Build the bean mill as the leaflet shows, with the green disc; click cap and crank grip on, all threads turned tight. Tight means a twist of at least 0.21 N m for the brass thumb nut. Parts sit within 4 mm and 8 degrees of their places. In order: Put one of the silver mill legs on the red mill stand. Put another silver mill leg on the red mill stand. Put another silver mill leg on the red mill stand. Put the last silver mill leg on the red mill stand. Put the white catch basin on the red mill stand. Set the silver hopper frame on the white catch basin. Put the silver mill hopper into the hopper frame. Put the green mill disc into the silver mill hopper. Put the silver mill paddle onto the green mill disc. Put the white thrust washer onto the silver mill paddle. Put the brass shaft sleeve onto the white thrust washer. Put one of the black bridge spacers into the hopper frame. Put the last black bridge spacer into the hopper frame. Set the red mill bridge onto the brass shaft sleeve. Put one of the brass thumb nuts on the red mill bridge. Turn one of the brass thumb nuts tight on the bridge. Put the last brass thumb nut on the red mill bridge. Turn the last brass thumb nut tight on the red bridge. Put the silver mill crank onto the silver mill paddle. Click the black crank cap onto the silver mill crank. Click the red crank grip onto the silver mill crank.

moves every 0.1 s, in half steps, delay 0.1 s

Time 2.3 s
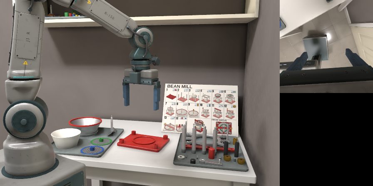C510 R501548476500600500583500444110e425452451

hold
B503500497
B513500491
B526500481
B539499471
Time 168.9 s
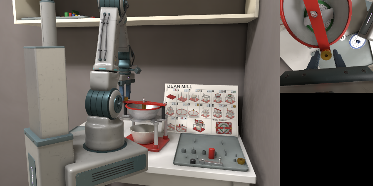C510 R481564591500600500452500412038e473455518

R500500500500382500500
R500500500498382499500
R500500500498382499500
R500500500500382500500
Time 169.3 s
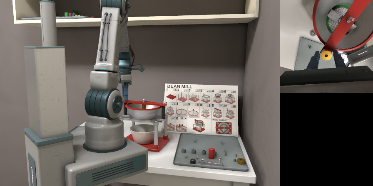C510 R481564591500600500532500405038e475455518

R500500500500382500500
R501498498500382500500
R500498500500382500500
R500500500500382500500
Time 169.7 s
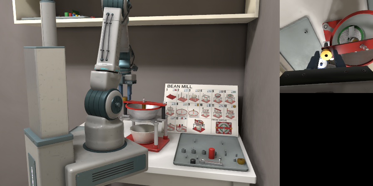C510 R481564591500600500586500449038e476455518

R500500500500382500500e518502500
R500500500498382499500
R501500498500382500500
R500500500500382500500
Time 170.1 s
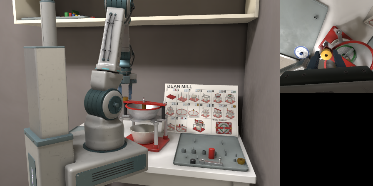C510 R481564591501600500593500537038e479456518

R501500498500382500500
R500500500500382500500
R500500500500382500500
R500500500500382500500
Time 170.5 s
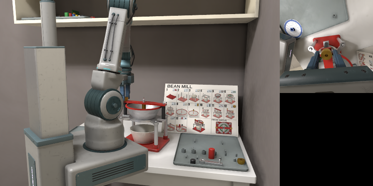C510 R481564591500600500537500593038e482456517

R500500500498382499500
R500500500500388500500
R500500500500426500500
hold
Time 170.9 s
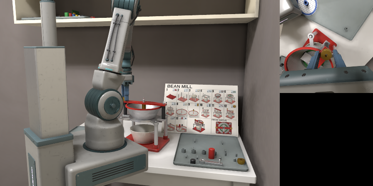C510 R481564591500600500461500592038e486457517

R500500500500494500500
R500500500
hold
hold
R500500500500502500481
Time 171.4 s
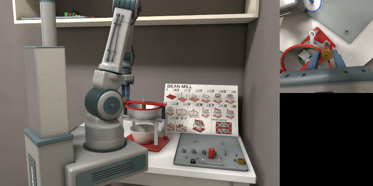C510 R481564591500600500455500589038e486457517

hold
hold
hold
R500500500500524500500
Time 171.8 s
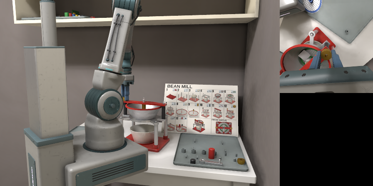C510 R481564591500600500456500590028e486457517

R500500500500568500500
R501500498500606500500
R501500498500620500500
R500500500500620500500
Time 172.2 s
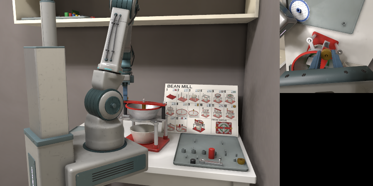C510 R481564591500600500494500600028e484456517

R500500500500620500500
R500500500500622500500
R500500500500622500500
R500500500500620500500
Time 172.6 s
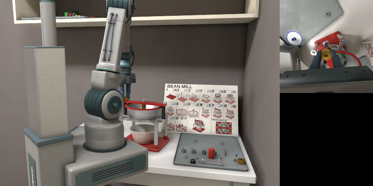C510 R481564591500600500577500564028e481456518

R500500500500620500500
R500500500500622500500
R500500500500622500500
R500500500500620500500
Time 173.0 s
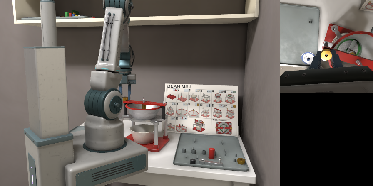C510 R481564591500600500600500497028e478456518

R500500500500620500500
R500500500500610500500
R500500500500590500500
R500500500500574500500
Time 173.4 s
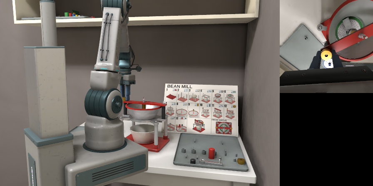C510 R481564591500600500560500420028e476455518

R500500500500566500500
R500500500500566500500
R500500500500566500500
R500500500500566500500
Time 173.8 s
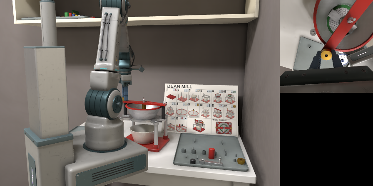C510 R481564591500600500518500402028e475455518

R501500498500566500500
R501500498500558500500
R500500500500482500500
hold
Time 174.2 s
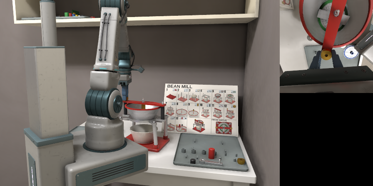C510 R481564591500600500480500402029e474455518

hold
hold
hold
R500500500500498500510
R500500500500498500509
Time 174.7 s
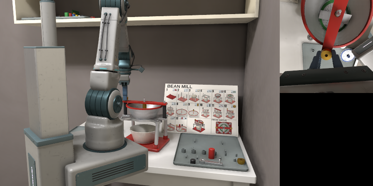C510 R481564591500600500498500400028e474455518

hold
hold
R501492498
R501470498
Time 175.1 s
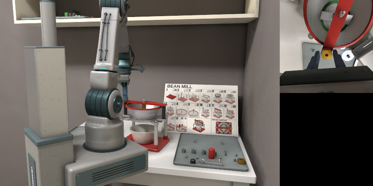C510 R481564591500600500499500400037e474455518

R510456485
R533462454500502500500
R557478424500504500500
R569490408500506500500
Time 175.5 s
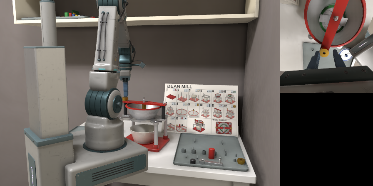C510 R482558589500600500499500400037e472454512

R572498407500506500500
R577506414
R584512422499504502500
R593522432497506501500
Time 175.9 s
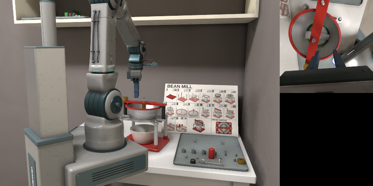C510 R496557571500600501495501400037e468452500

R597530441498506499500
R601536450498504499500
R601538454500504500503
R602540457500506500500
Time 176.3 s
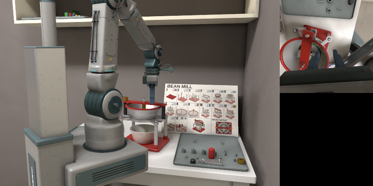C510 R517562557499600500492500400037e472452501

R601542459501506498500
R601542459499504497500
R601544459499504497500
R601546459501504498500
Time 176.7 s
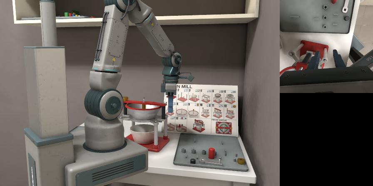C510 R537571548499600500488500401037e483454508

R598548457500506500500
R598548457500506500500
R598550457
R596552456501504498500
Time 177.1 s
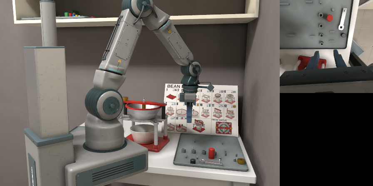C510 R557580539499600500485500401040e499460513

R596552456499504497500
R595552458498506499500
R595554458500506500503
R594556455
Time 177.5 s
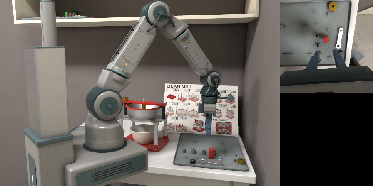C510 R576590530499600500482499402040e516469515

R594554455501504498500
R593554457499504497500
R586554462
R571548468501502498500
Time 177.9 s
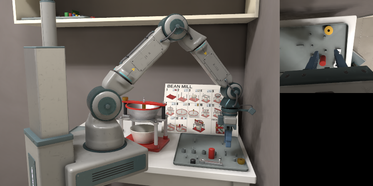C510 R594602521499600500479500402043e532481514

R551534477
R526516489
hold
hold
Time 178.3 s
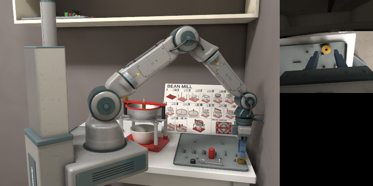C510 R605609516499600500478500402043e541490511

hold
hold
R500518500500502500500
R500538500500504500500
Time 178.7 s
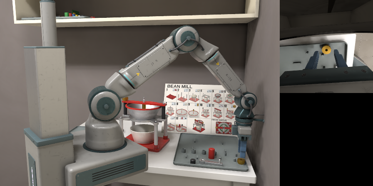C510 R605609516500600500478500402043e541490511

R500548500
R502538501
R500522500
hold
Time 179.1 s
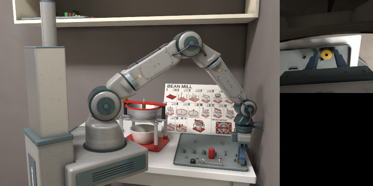C510 R605617516500600500476500403043e544495512

hold
hold
R500500500500500500460
R500500500500500500460
R500500500500500500460
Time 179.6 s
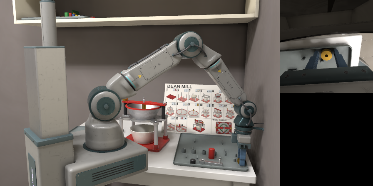C510 R605618516500600500476500403043e544495512

R500500500500500500490
R500500500500500500490
R500500500500500500490
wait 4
R499474502
R496444503500496500500
R485408510500480500500
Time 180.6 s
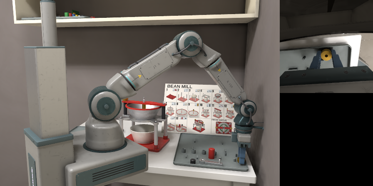C510 R605615516500600500476500403028e544495512

R470396518500462500500
R455402528500442500500
R445420534497428501500
R441442539497420501500
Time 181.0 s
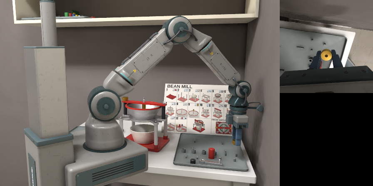C510 R599596521500600500506500400028e534482510

R442456541500418500500
R441466539500420500500
R441468539499420502500
R440468541499420502500
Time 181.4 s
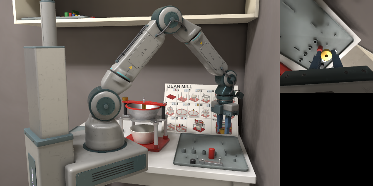C510 R587587528501600499558499419028e524472508

R442466541500420500500
R441466539500420500500
R441468539500420500500
R441468539499420502500
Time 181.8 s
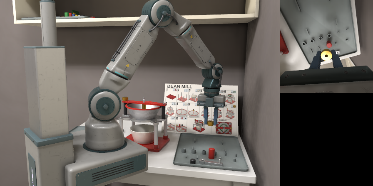C510 R575581537501600499593499462028e516466506

R440468541501420503500
R440468541500420500500
R443468540500420500500
R441468539500420500500
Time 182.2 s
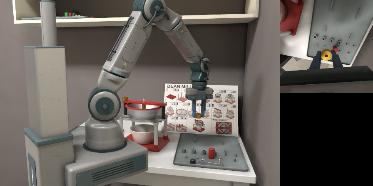C510 R565575544501600500600500510028e508462504

R441468539499420502500
R441466539500420500500
R442466541500420500500
R440468541501420503500
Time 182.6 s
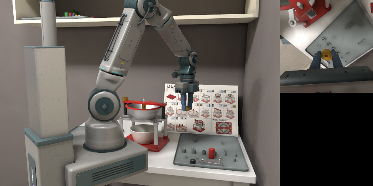C510 R552568553501600500575499566028e500458504

R440468541499420502500e474490493
R441468539500420500500
R441468539500420500500
R441468539502420501500
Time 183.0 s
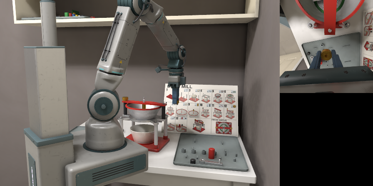C510 R540562561501600500528500596028e494456502

R443472540499422502500
R454488532499436502500
R464506524500454500500
R483512511502476501500
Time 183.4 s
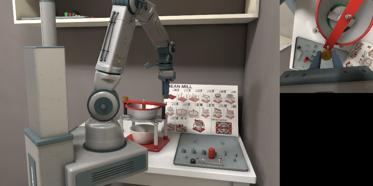C510 R530558568501600499480501598028e490455503

R494506503502490501500
R500500500
hold
hold
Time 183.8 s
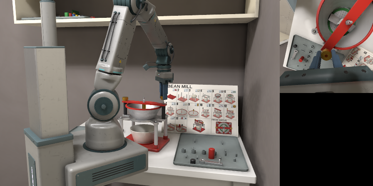C510 R528559569500600500472500596028e490455503

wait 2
R500502500
R500506500
R501510498
R501512498
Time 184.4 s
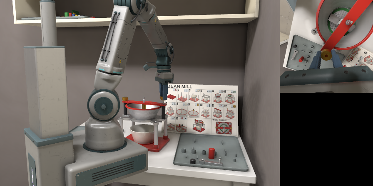C510 R528560569500600500473500596028e491455503

R501512498
R500512500
R500512500
R500512500
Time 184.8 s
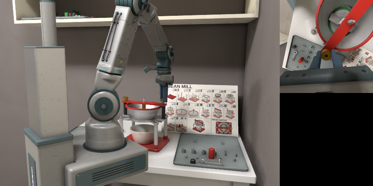C510 R528562569500600500473500596028e492456504

R500510500
R500506500
R500500500
hold
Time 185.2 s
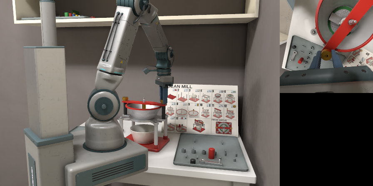C510 R528563569500600500473500596028e493456504

hold
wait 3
R500500500500508500500
R500500500500546500500
R500500500500588500500
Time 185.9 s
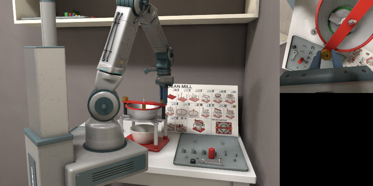C510 R528563569500600500473500596028e493456504

R501500498500614500500
R501500498500620500500
R501500498500622500500
R501500498500622500500
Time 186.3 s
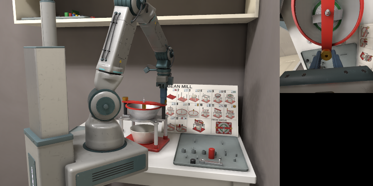C510 R528563569500600500541500591028e491456506

R501500498500622500500
R500500500500620500500
R500500500500620500500
R500500500500620500500
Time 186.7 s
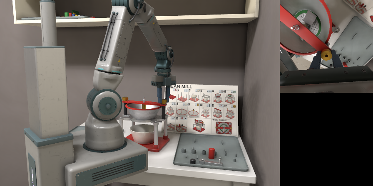C510 R528563569500600500595500530028e488455508

R498500499500622500500
R498500499500622500500
R498500499500622500500
R498500499500620500500
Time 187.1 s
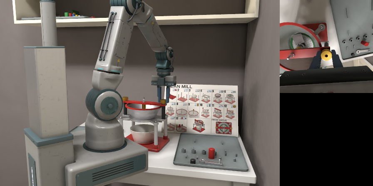C510 R528564569500600500586500450028e487455509

R498500499500620500500
R500500500500622500500
R500500500500622500500
R499500502500622500500
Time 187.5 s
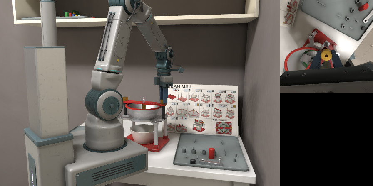C510 R528564569500600500521500402028e485455510

R497500501500620500500
R499500502500620500500
R499500502500620500500
R500500500500622500500
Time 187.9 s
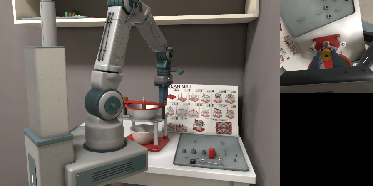C510 R528564569500600500442500419028e484455511

R500500500500622500500
R499500502500618500500
R499500502500602500500
R499500502500580500510
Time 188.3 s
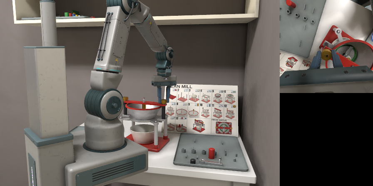C510 R528564569500600500401500488028e483455512

R500500500500546500500
R500500500500510500500
R501500498500456500500
R501500498500410500500
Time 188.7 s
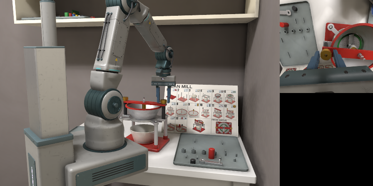C510 R528564569500600500403500524038e483455512

R501500498500384500500
R500500500500380500500
R500500500500380500500
R500500500500380500500
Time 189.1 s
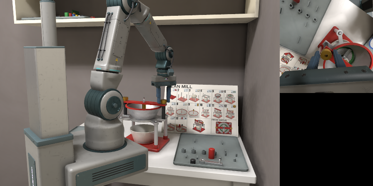C510 R528564569500600500410500456038e483455512

R500500500500378500500
R500500500500378500500e511500492
R500500500500380500500
R501500498500380500500
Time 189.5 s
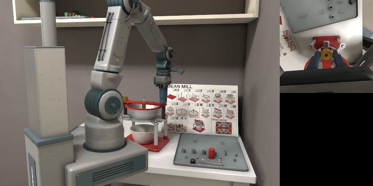C510 R528564569500600500472500404038e485455511

R500500500500380500500
R500500500498378499500
R500500500498380499500
R501500498500380500500
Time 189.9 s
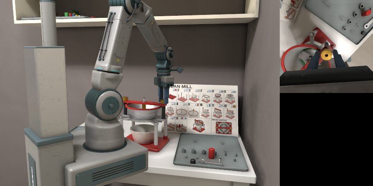C510 R528564569500600500552500415038e486455510

R501498498500380500500
R500500500500378500500
R500500500500378500500
R500500500500380500500
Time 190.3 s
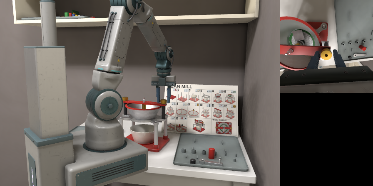C510 R528564569501600500598499481038e487455509

R500500500498380499500e515502490
R500500500498380499500
R500500500500380500500
R500500500499380502500
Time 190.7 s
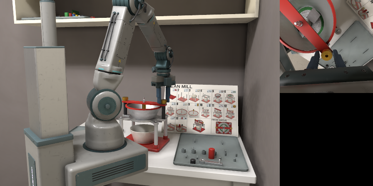C510 R528564569501600500580499560038e490455507

R500500500499378502500
R500500500500378500500
R501500498500380500500
R498500499500388500500
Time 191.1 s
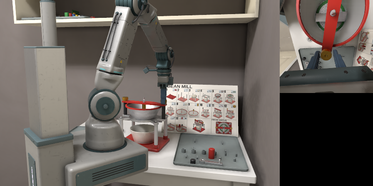C510 R528564569500600500509500600038e492456505

R500500500500426500500
R500500500500468500500
hold
hold
